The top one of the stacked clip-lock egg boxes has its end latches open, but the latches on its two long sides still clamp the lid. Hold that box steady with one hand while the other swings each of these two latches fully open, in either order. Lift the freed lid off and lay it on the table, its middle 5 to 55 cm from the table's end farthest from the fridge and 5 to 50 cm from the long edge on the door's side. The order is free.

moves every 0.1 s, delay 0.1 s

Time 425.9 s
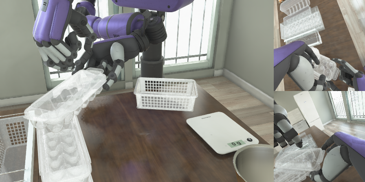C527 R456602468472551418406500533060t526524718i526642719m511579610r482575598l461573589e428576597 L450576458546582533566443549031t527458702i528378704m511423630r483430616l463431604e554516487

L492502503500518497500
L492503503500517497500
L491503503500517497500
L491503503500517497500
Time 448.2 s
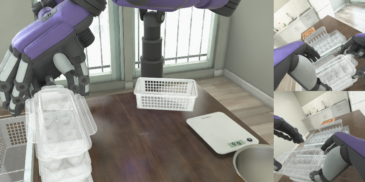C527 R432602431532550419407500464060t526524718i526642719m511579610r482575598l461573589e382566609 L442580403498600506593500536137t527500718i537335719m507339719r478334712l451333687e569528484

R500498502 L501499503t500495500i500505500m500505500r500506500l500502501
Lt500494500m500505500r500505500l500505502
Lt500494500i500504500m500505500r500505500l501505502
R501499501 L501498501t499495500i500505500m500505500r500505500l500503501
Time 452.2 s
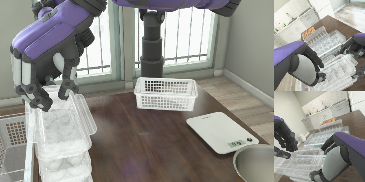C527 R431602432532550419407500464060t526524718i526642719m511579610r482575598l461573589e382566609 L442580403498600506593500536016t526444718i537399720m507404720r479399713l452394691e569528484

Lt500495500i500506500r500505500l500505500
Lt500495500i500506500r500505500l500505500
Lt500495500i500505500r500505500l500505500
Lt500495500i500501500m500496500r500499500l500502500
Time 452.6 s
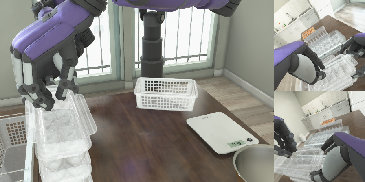C527 R431602432532550419407500464060t526524718i526642719m511579610r482575598l461573589e382566609 L442580403498600506593500536004t527438718i537406720m507408720r478405713l451401691e569528484

Lt500505500i500486501m500489499r500490499l500490500
Lt500515500i500481500m500480500r500486500l500485500
Lt500523500i500478500m500476501r500482500l501477500
Lt500525500i500480499m500475500r500479500l497473501
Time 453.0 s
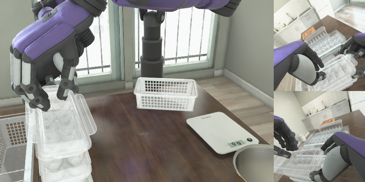C527 R431602432532550419407500464060t526524718i526642719m511579610r482575598l461573589e382566609 L442580403498600506593500536027t527446718i537393720m507393719r478394712l451390691e569528484

Lt499527500i500478499m500475499r500472500l501475500
Lt500526500i500472500m500472500r500468501l500471500
Lt500526500i500476501r500476502l502472498
Lt501520500i500472500m500474500r500472500l500474495
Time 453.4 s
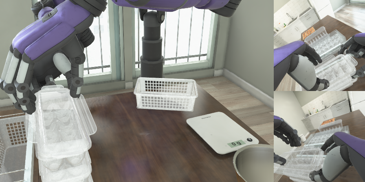C527 R431602432532550419407500464060t526524718i526642719m511579610r482575598l461573589e382566609 L442580403498600506593500536094t526479718i537361720m507358719r478358713l451352692e569528484

Rr501500499 Lt500526500i500476500m500472500r500474500l500480492
Rr500500499l500501500 Lt501520500i500469498m500471499r500475498l501487494
Rr500500499 Lt500528494i500471494m500473496r500477496l499478488
Lt500526489i500473488m500484494r500479493l499472483
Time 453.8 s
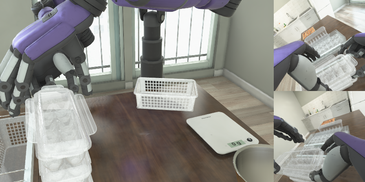C527 R431602432532550419407500464060t526524718i526642719m511579610r483575598l461574589e382566609 L442580403498600506593500536160t527510718i537323719m507323719r478326713l452330686e569528484

Lt499528486i500478486m500475485r500472485l499470479
Lt506518490m500482488r500480488
Lt500496504i500506505m500501503r500501502l499507505
Lt498490506
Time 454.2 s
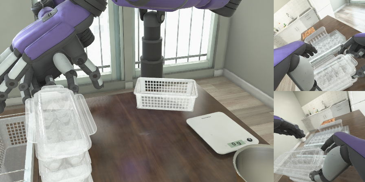C527 R431602432532550419407500464060t526524718i526642719m511579610r483575598l461574589e382566609 L442580403498600506593500536168t530540704i537298705m507297705r478296699l451298664e569528484

Lt496492503i500513509m500512509r500512509l500513510
Lt499494502m500506503r500504503l500505503
Lt500494502i500501500m500500499r500504503
Lt500490504i500502500m500500499
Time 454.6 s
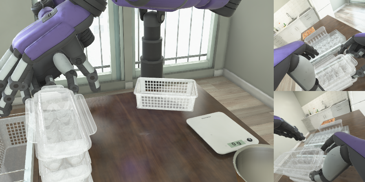C527 R431602432532550419407500464060t526524718i526642719m511579610r483575598l461574589e382566609 L442580403498600506593500536168t526528711i537312715m507311716r478309709l451315677e569528484

Lt500498501m500499500
Lt500498500i500504502m500502501
Lt500493501i500507502m500504501
Lt500488503i500508503m500505502
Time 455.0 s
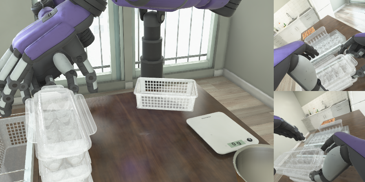C527 R431602432532550419407500464060t526524718i526642719m511579610r483575598l461574589e382566609 L442580403498600506593500536168t526522713i537314716m507311715r478311710l451315677e569528484

Lt500491502m500504501
Lt500509499i500493498m500499501
Lt500512498
hold
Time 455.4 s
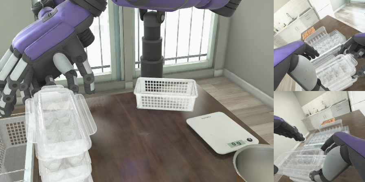C527 R431602432532550419407500464060t526524718i526642719m511579610r483575598l461574589e382566609 L442580403498600506593500536168t526519715i537316717m507314717r478311710l451315677e569528484

L501501502
L503506502499500502500
L505511502499500503500
L506512502499500503500
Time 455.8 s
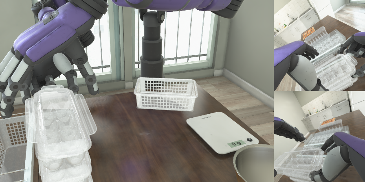C527 R431602432532550419407500464060t526524718i526642719m511579610r483575598l461574589e382566609 L443582403497600505593501536168t526524713i537312715m507312717r478311710l451315677e571530484

L505511502500500503500
L504511502500501503500
L503510502
L503509501
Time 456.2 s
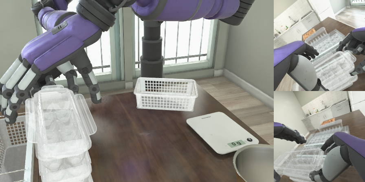C527 R431602432532550419407500464060t526524718i526642719m511579610r483575598l461574589e382566609 L444588404493600504593506535168t526524713i537312715m507312717r478311710l451315677e577535484

L501506501
L500505502
L501505502
hold
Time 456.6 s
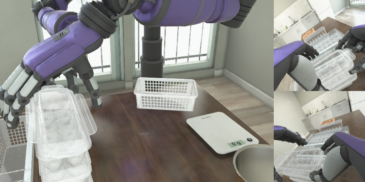C527 R431602432532550419407500464060t526524718i526642719m511579610r483575598l461574589e382566609 L444591404492600504594506535168t526524713i537312715m507312717r478311710l451315677e577537484

hold
L500497501500500501500t500496502i500503502m500504502r500504502l500504503
L500498502t500494503i500505503m500505502r500506502l500505504
Lt500494503i500506503m500505502
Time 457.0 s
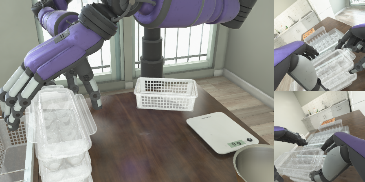C527 R431602432532550419407500464060t526524718i526642719m511579610r483575598l461574589e382566609 L444591404492600505593506535168t526522714i537313716m507315718r478313711l450316678e577538484

Lt500495502i500506502m500505501r500504501l501504503
Lt500496501i500505501m500506500r500507501l500504502
Lt500497501i500505501
L501498501t500493501i500496499m500505500r500505500l500499499
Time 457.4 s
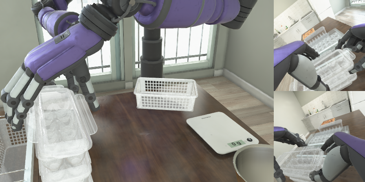C527 R432602432532550419407500464060t526524718i526642719m511579610r483575598l461574589e382566609 L444592404492600505593506535166t526516717i537326721m507322719r479321713l451323682e577538484

Lt500499500m500505500r500504500l500497499
Lm500505500r500504500
Li500497499m500505500r499504500l500498499
Lt500501500m500505500r499504500l501500500
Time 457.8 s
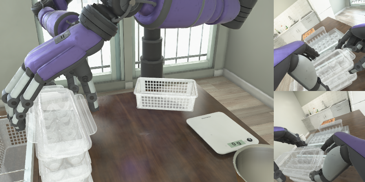C527 R431602432532550419407500464060t526524718i526642719m511579610r483575598l461574589e382566609 L444592404492600505593506535164t526514717i537321720m507328719r479327713l451321681e578538484

Lm500505500r500504500
Lm500505500r500505500
Lt500495501m500501500r500501500l500503502
Lt500488503i500502501m500501501r500499500l500508505
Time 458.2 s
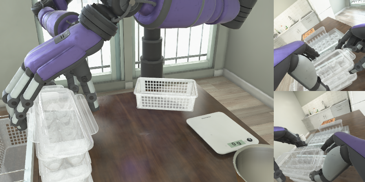C527 R432602432532550419407500464060t526524718i526642719m511579610r483575598l461574589e381566609 L444592404492600505593506535162t526515717i537322720m507333719r478332713l452321681e577538484

Lt500482504i500505502m500503501r500499500
Lt500483503i500506502m500505500r500503500
Li500507502m500506500r500505501
hold
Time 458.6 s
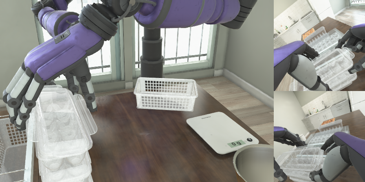C527 R431602432532550419407500464060t526524718i526642719m511579610r483575598l461574589e381566609 L444592404492600505593506535155t527509719i537323720m507333720r478330713l451329685e577538484

Lt499486503
Lt498486503
Lt498485503r501503500
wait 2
L501495501
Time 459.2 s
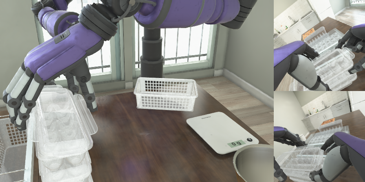C527 R431602432532550419407500464060t526524718i526642719m511579610r483575598l461574589e382566609 L444592404492600505593506535155t527510718i537324720m507334720r478331713l451329685e577538484

L501492501
L501489502
L501488502
L501485501500500498500
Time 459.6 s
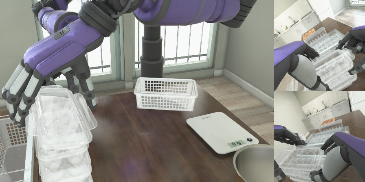C527 R432602432532550419407500464060t526524718i526642719m511579610r483575598l461574589e382566609 L444589404492600505593506535155t526510719i537324720m507334720r479332713l451329685e577537484

L500481500501500497500r500501500
L499477500501499496500
L499477501501499496500e463477503
L500485502t501493500l500501501
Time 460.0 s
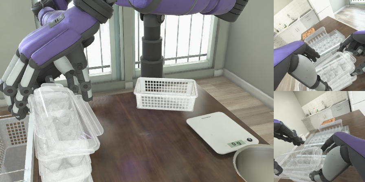C527 R431602432532550419407500464060t526524718i526642719m511579610r483575598l461574589e382566609 L444582403496600507593501536137t525497721i537329722m507338720r479333713l451329685e573532484

L501493502i500501500
Lt501513497i500495498m500505500r500504500l500502501
L501500501t500513497l500505502
Lt500509498i500497498m500505500r499504500
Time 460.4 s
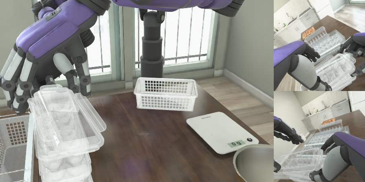C527 R432602432531550419407500464060t526524718i526642719m511579610r483575598l461574589e382566609 L444579404498600507593500536139t526500720i537328721m507340720r479335713l452332686e571528484

Lt500501499i500502499m500505500r499504500
Lt500498499m500505499r500505500l500503501
Li500504500m500505500r500505500l500510503
L501499503t500497500i500505500m500505500r500505500l500513503
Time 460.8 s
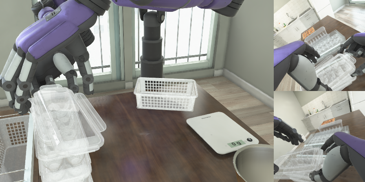C527 R431602432532550419407500464060t526524718i526642719m511579610r483575598l461574589e382566609 L444579404497600507593500536139t526503718i537328719m507347719r478341713l452337688e571528484

Lt500507500i500498500m500480500r500484500l500489496
Lt500513500i500488499m500470500r500477500l500479492
Lt500521496i500481496m500470498r500476497l501480491
L501498501m500482497r500484497l501488493
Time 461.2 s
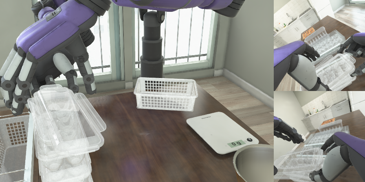C527 R431602432532550419407500464060t526524718i526642719m511579610r483575598l461574589e382566609 L444579404497600506593500536164t526513718i537321719m507324720r478323713l452328684e572529484

Lt500509496l499489494
Lt500503498
Lt500501499l499496498
Lt500499500
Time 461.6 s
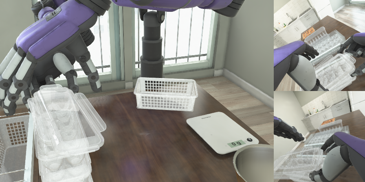C527 R431602432532550419407500464060t526524718i526642719m511579610r483575598l461574589e382566609 L444579404497600507593500536168t526525713i537312716m507312717r478312710l451315677e572528484

hold
hold
hold
L505505503499497503500
L509512504497494505500
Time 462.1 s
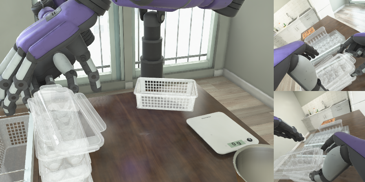C527 R431602432532550419407500464060t526524718i526642719m511579610r483575598l461574589e382566609 L444579404497600507593500536168t526524713i537312716m507312717r478312710l451314677e572528484

L513516505497492507500
L511515505498493507500
L506513504499496505500
L502512503
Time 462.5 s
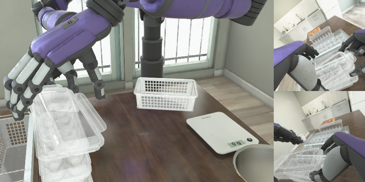C527 R432602432531550419407500464060t526524718i526642719m511579610r483575598l461574589e382566609 L448585405489599500588510546168t526524713i537312716m507312717r478312710l451314677e588537484

L500511502
L499510501
L499510501
L499509502
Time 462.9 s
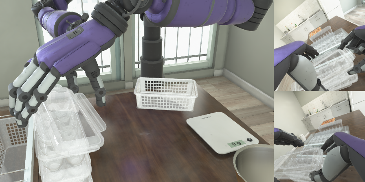C527 R431602432532550420407500464060t526524718i526642719m511579610r483575598l461574589e382566609 L448591405487599501588511546168t526524713i537312716m507312717r478312710l451314677e590540484

L500505502
hold
hold
Lt500497502i500506503m500505502r500504502l500507504
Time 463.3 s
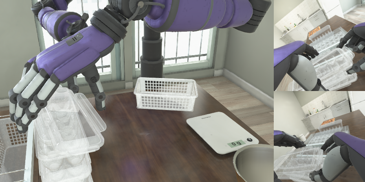C527 R431602432532550419407500464060t526524718i526642719m511579610r483575598l461574589e382566609 L447594405487599501588511546168t526524713i537312716m507312717r478312710l451314677e589542484

Lt500496502i500507503m500506502r500505502l500508505
Lt500495503i500507503m500506502r500505502l500506503
Lt500495502i500505502m500504501r500504501l500501501
Li500499500m500506501r500506500
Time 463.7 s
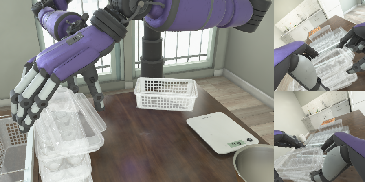C527 R431602432532550419407500464060t526524718i526642719m511579610r483575598l461574589e382566609 L447594405487599501588511546168t526520715i537320719m507317719r478316712l451322681e589541484

Lt500496501m500505500r500505500
Rt503535495r499501500l501499500 Lm500504500r500505500
Lt500495501m500504500r500505500
Lt500493501m500505500r500505500
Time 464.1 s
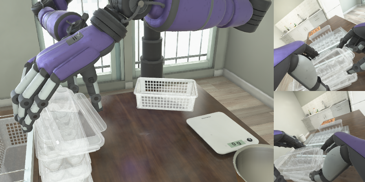C527 R431602432532550419407500464060t526524718i526642719m511579610r483575598l461574589e382566609 L447594405487599501588511546167t527515717i537320719m507323719r478323713l451321681e589541484

Lr500505500
Lt500501500m500504500r500506500
Lm500505500r500501500
Ll500497498
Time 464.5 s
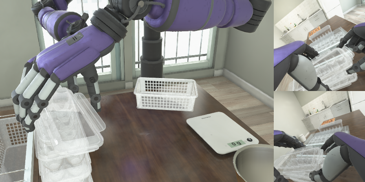C527 R431602432532550420407500464060t526524718i526642719m511579610r482576598l461573589e382566609 L447594405487599501588511546161t527511718i537319719m507329719r478328712l451321681e589541484

Lm500505500
Lt500498501i500503501m499500500r500501500l500497498
Lt500493502i500505502m500501500l500498499
Lt500488502i500507502m500502500r500502500
